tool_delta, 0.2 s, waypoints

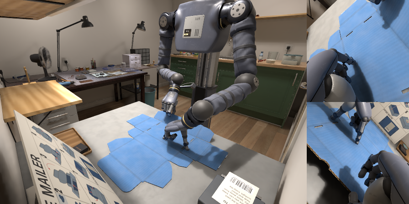R 100 402 755, -6 99 -13, -42 -14 -90, 18, tips 19 22 109, 17 67 108, 6 43 74, -10 40 66, -22 39 60. L 97 428 556, -2 100 -1, 78 1 -63, 72, tips 14 13 123, 15 -105 124, 6 -43 74, -10 -40 66, -21 -39 60. Base. Camera 440, 0 39 92, 100 0 0

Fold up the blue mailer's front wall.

R485552491500500500483t497507496i500500500m500501500r500500500l500500500 L507502522499503503485t498482504i507513504m500500500r501500500l500500500 B500500500
